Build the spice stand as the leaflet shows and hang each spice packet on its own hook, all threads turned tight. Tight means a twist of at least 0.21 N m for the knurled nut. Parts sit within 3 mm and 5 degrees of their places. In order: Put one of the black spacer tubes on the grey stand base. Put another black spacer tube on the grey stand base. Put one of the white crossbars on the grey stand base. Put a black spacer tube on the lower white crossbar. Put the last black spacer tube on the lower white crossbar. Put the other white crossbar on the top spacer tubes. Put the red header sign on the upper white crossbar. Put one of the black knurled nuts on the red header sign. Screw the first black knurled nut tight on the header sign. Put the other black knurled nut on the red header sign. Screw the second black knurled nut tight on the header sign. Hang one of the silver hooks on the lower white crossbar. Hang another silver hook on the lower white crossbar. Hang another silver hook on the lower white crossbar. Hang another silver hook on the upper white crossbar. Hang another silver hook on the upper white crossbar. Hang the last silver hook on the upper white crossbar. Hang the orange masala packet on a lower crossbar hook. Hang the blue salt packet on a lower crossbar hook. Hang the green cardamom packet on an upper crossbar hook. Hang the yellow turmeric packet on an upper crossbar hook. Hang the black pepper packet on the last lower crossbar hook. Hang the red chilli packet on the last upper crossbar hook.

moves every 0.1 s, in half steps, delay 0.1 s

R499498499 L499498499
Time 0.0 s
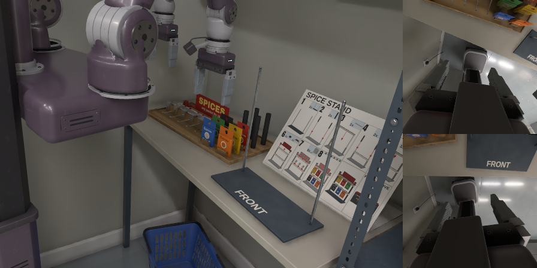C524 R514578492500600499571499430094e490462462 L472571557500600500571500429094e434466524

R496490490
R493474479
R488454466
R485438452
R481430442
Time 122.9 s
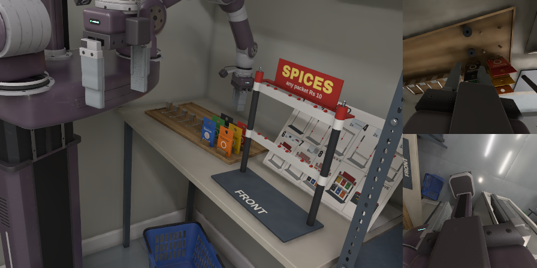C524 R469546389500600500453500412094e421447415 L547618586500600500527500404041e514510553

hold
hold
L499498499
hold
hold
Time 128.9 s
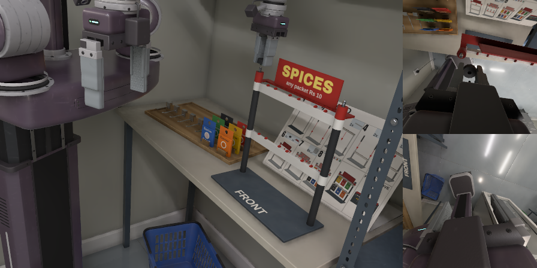C524 R469546389500600500453500412094e421447415 L548552509499600499552500415029e491457504

L502514530501502499500
L500512517
L500508506
L500506500
L500506500
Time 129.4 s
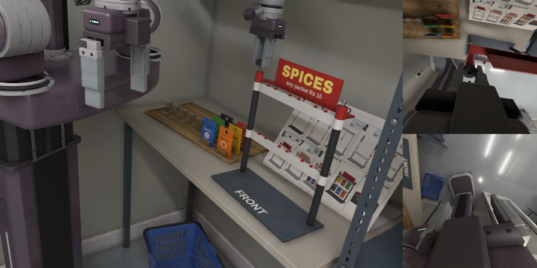C524 R469546389500600500453500412094e421447415 L549555515500600500551500414029e493458506

L500508500
L497510500
hold
hold
hold
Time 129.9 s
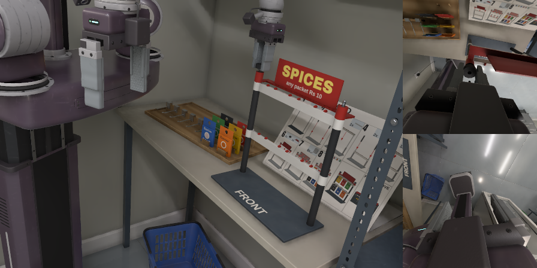C524 R469546389500600500453500412094e421447415 L549557515500600500551500414029e494459506

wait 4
L496498501
hold
hold
L496500501
L496502501500506500500
L496502501500542500500
L496500501500582500500
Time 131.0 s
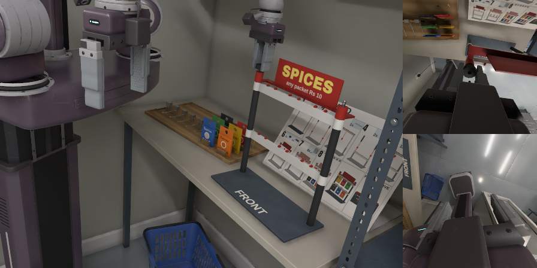C524 R469546389500600500453500412094e421447415 L549558515500600499540499408029e494459506

L496500501500600500500
L496500501500602500500
L496500501500602500500
L497500503500604500500
L497500503499604499500
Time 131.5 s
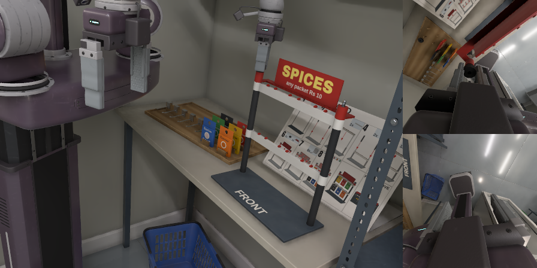C524 R469546389500600500453500412094e421447415 L549558514500600500450500414029e495459506

L497500503499604499500
L497500503500604500500
L497498503501604499500
L497498503500604497500
L497498503500604500500
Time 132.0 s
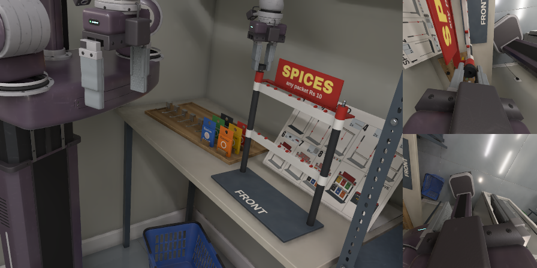C524 R469546389500600500453500412094e421447415 L549558514500600499400500492029e494459506

L497498503500604500500
L497498503500602497500
L497498503500604497500
L497498503499596499500
L497498503499560499500
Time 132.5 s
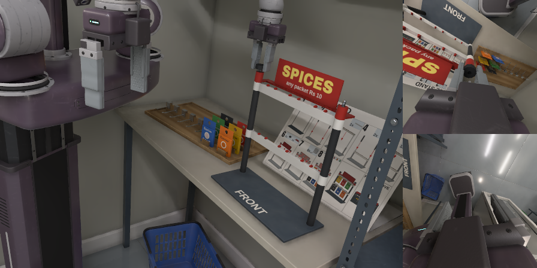C524 R469546389500600500453500412094e421447415 L548558514499600500439500579029e494459506

L497498503500522500500
hold
hold
L497498503500500500512
hold
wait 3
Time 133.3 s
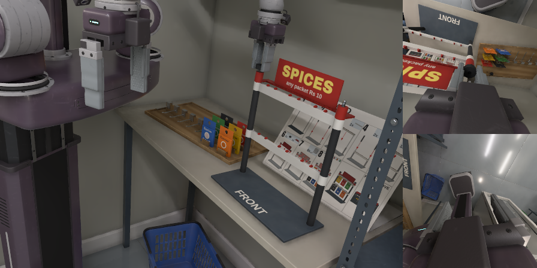C524 R469546389500600500453500412094e421447415 L548558514499600500443500582029e494459506

hold
L499498501501494499500
L500498500501458499500
L499498499500420500500
L499498499500402500500
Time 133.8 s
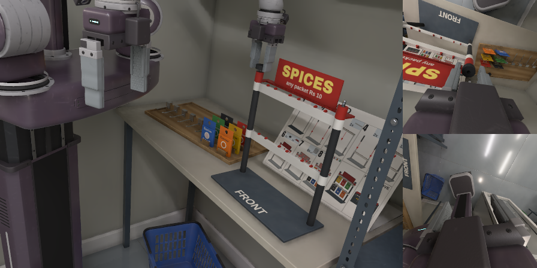C524 R469546389500600500453500412094e421447415 L548558515500600500427500568041e494459506

L499498499500398500500
L499498499500398500500
L497500500500398500500
L497500500500398500500
L497498500500398500500
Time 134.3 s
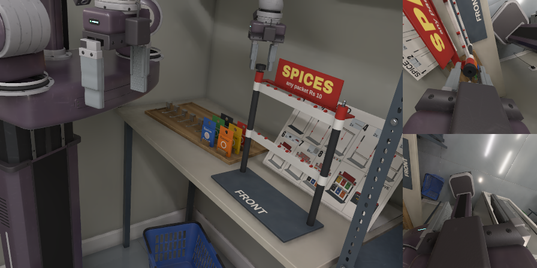C524 R469546389500600500453500412094e421447415 L548558515500600500402500480041e494459506

L499498499499398501500
L499498499499398501500
L499498501501398501500
L499498501501398501500
L499498499500398500500
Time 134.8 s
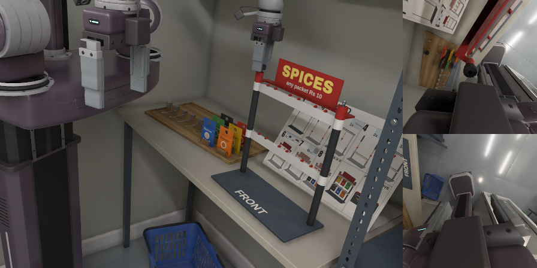C524 R469546389500600500453500412094e421447415 L549558515500600500460500408041e494459506

L499498499500398500500
L497498500500398500500
L497500500500398500500
L497500500500398500500
L499498499499398501500
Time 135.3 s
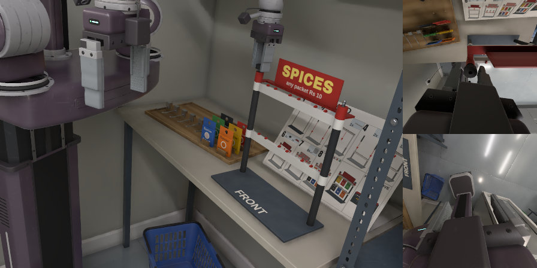C524 R469546389500600500453500412094e421447415 L548558515500600500552500415041e494459506

L499498499500400500500
L497498500500398500500
L497498500500398500500
L499498499500398500500
L499498499500400500500
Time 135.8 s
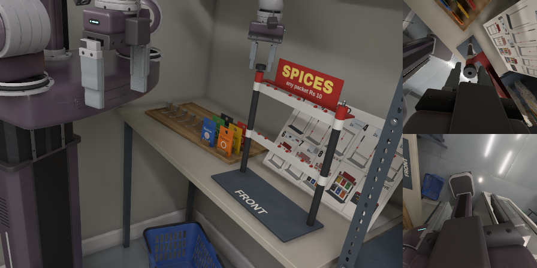C524 R469546389500600500453500412094e421447415 L548558515500600500600500493041e494459506

L499498499500406500500
L499498499500440500500
L499498499500478500500
hold
hold
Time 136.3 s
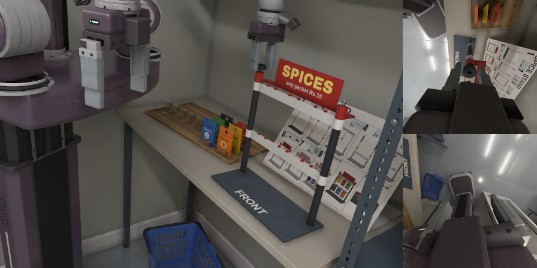C524 R469546389500600500453500412094e421447415 L549558515500600500588500547041e494459506

L499498501501502499460
hold
L497498500500500500500
hold
L500498500500506500500
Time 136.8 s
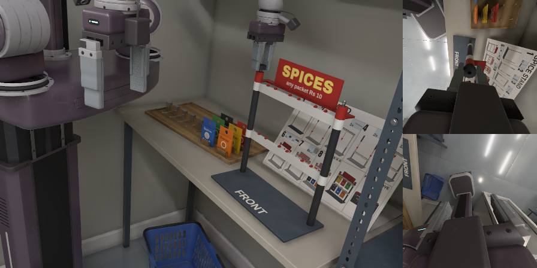C524 R469546389500600500453500412094e421447415 L548558515500600500589500546029e494459506

L500498500500542500500
L500498500500580500500
L500498500500600500500
L499498499500602500500
L497498500500602500500
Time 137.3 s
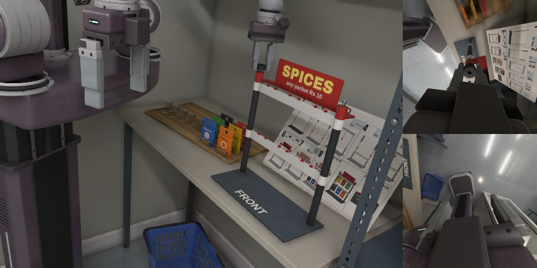C524 R469546389500600500453500412094e421447415 L549558515500600500599500489029e494459506

L497498500500602500500
L497498500500602500500
L497498500500602500500
L497498500500602500500
L497498500500602500500
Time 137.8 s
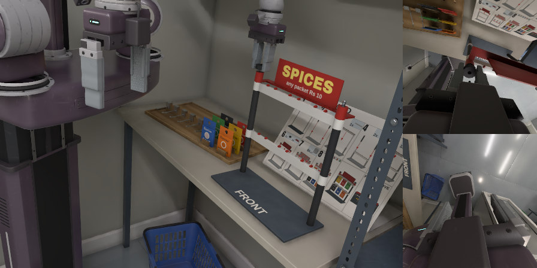C524 R469546389500600500453500412094e421447415 L549558515500600500548500412029e494459506

L497498500500602500500
L496498501500602500500
L496498501500602500500
L496498501500600500500
L497498503500602500500
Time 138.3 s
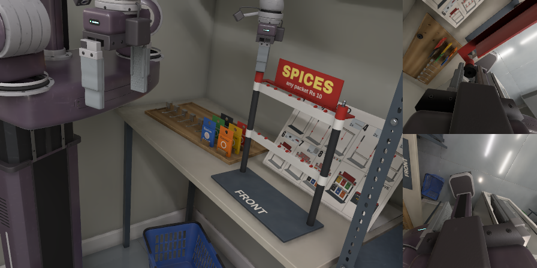C524 R469546389500600500453500412094e421447415 L549558514500600500456500410029e494459506

L497498503500604500500
L497498503499602499500
L497498503500602500500
L497498503500602500500
L497498503500602500500
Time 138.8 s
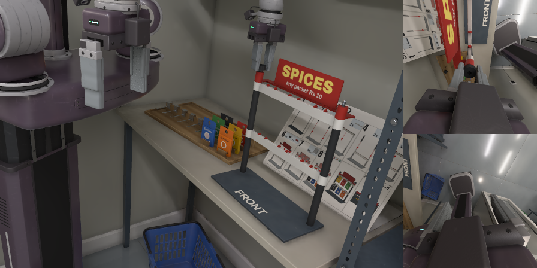C524 R469546389500600500453500412094e421447415 L549558514500600500401500484029e494459506

L499498504500602500500
L499498504500600500500
L499498504500602500500
L500498503501596499500
L500498503501560499500
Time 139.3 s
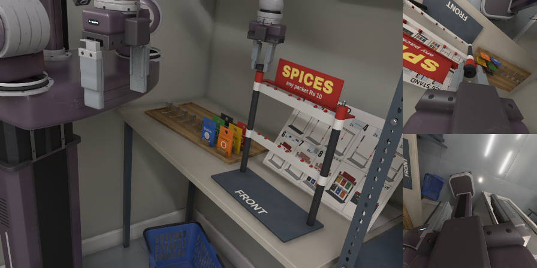C524 R469546389500600500453500412094e421447415 L548558514500600500435500576029e494459506

hold
hold
hold
L500498503500500500512
hold
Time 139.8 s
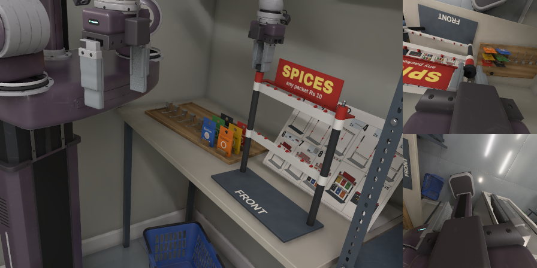C524 R469546389500600500453500412094e421447415 L548558514500600500443500582032e494459506

hold
hold
L497498500500476500500
L499498499500436500500
L499498499500408500500
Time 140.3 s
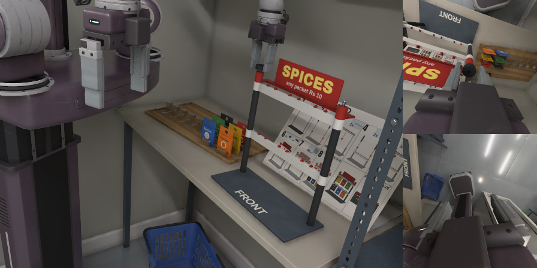C524 R469546389500600500453500412094e421447415 L549558515500600500427500568041e495459506

L499498499500398500500
L497498500500398500500
L497498500500398500500
L497498500500398500500
L497498500501398501500
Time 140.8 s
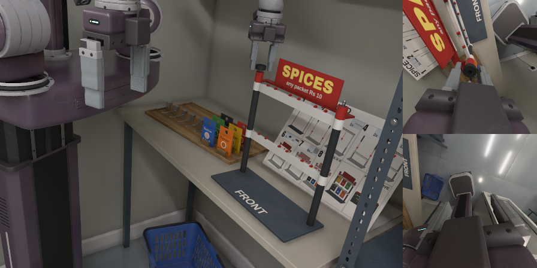C524 R469546389500600500453500412094e421447415 L549558515500600500402500480041e494459506

L499498499501398501500
L499498499500400500500
L499498499500398500500
L499498501500398500500
L499498501500398500500
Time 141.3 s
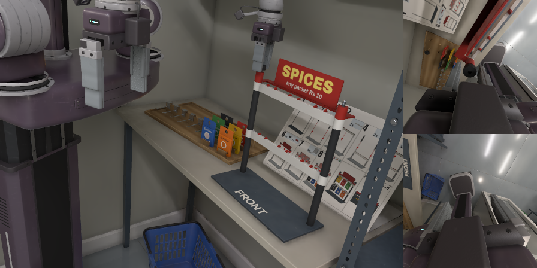C524 R469546389500600500453500412094e421447415 L549558515500600500460500409041e494459506

L497498500500398500500
L499498499500398500500
L499498499500398500500
L497500500500398500500
L497500500500398500500
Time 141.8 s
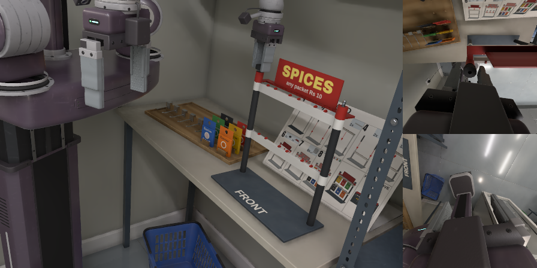C524 R469546389500600500453500412094e421447415 L549558515500600500552500414041e494459506

L497498500500398500500
L499498499500398500500
L499498499500398500500
L499498499500398500500
L497498500500398500500
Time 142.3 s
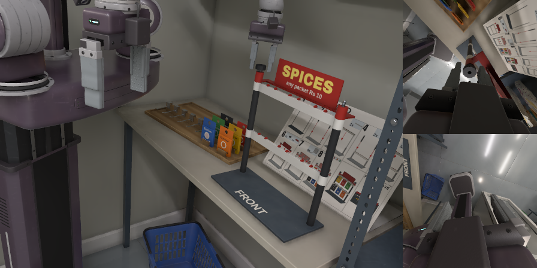C524 R469546389500600500453500412094e421447415 L549558515500600500600500493041e495459506

L497498500501398499500
L497498500501420499500
L499500499500462500500
hold
hold
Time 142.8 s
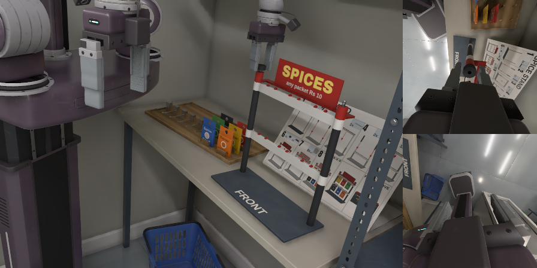C524 R469546389500600500453500412094e421447415 L549558515500600500588500547041e495459506

L499498501500502500460
hold
hold
hold
L500498500500506500500
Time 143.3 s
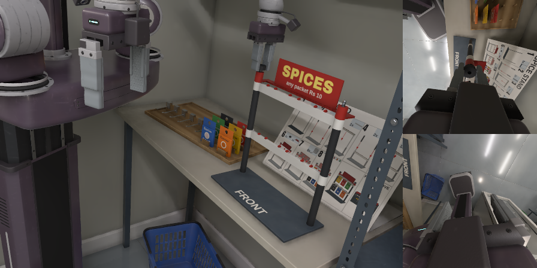C524 R469546389500600500453500412094e421447415 L548558515500600500589500546028e495459506

L500498500499542499500
L500498500499580499500
L500498500500598500500
L499498499500602500500
L497498500499604499500
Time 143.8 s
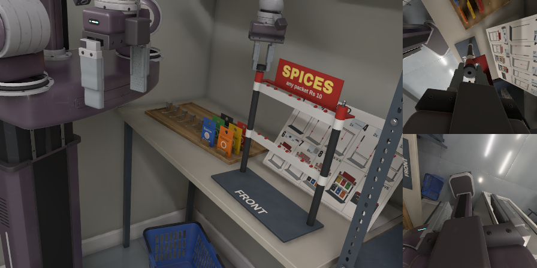C524 R469546389500600500453500412094e421447415 L549558515500600500598500479028e495459506

L497498500500602500500
L497498500500602500500
L497498500499602499500
L497498500500602500500
L497498500500600500500
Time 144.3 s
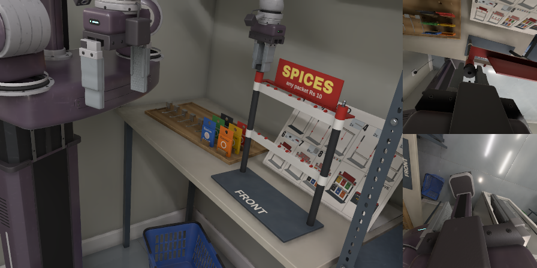C524 R469546389500600500453500412094e421447415 L549558515500600500539500408028e495459506

L497498500499602499500
L496498501500604500500
L496498501500602500500
L496498501500600500500
L497498503500602500500
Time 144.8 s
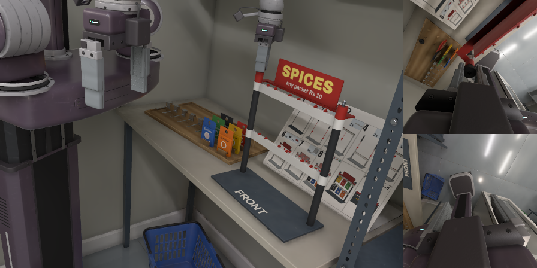C524 R469546389500600500453500412094e421447415 L549558514500600500448500414028e495459506

L497498503500604500500
L497498503500602500500
L497498503500602500500
L497498503500602500500
L497498503500602500500
